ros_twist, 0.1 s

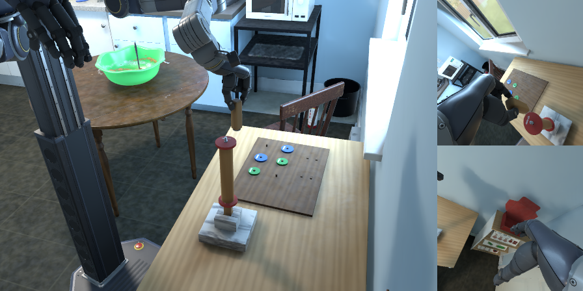R 486 -340 718, 0 0 -100, 100 0 0, 96, tips 15 -12 123, 21 106 124, 4 106 125, -13 107 122, -28 104 102. L 566 75 447, 0 0 -100, -28 -96 0, 10, tips 16 -29 124, 15 -63 125, 7 -45 63, -10 -43 56, -22 -42 51. Base. Camera 1034 -708 933, -46 69 -56, 84 54 -4

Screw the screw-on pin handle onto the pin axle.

right_twist: {linear: {x: 0.000, y: -0.004, z: -0.001}, angular: {x: 0.00, y: 0.00, z: 0.00}}
right_gripper: {position: 0.096}
right_thumb: {thumb_x: 0.000, thumb_y: 0.000, thumb_z: 0.000}
right_index: {index_x: 0.000, index_y: 0.000, index_z: 0.000}
right_middle: {middle_x: 0.000, middle_y: 0.000, middle_z: 0.000}
right_ring: {ring_x: 0.000, ring_y: 0.000, ring_z: 0.000}
right_little: {little_x: 0.000, little_y: 0.000, little_z: 0.000}
left_twist: {linear: {x: -0.033, y: -0.046, z: -0.002}, angular: {x: 0.01, y: 0.00, z: -0.30}}
left_gripper: {position: 0.000}
left_thumb: {thumb_x: 0.000, thumb_y: 0.000, thumb_z: 0.000}
left_index: {index_x: 0.000, index_y: 0.000, index_z: 0.000}
left_middle: {middle_x: 0.000, middle_y: 0.000, middle_z: 0.000}
left_ring: {ring_x: 0.000, ring_y: 0.000, ring_z: 0.000}
left_little: {little_x: 0.000, little_y: 0.000, little_z: 0.000}
cmd_vel: {linear: {x: 0.000, y: 0.000}, angular: {z: 0.00}}
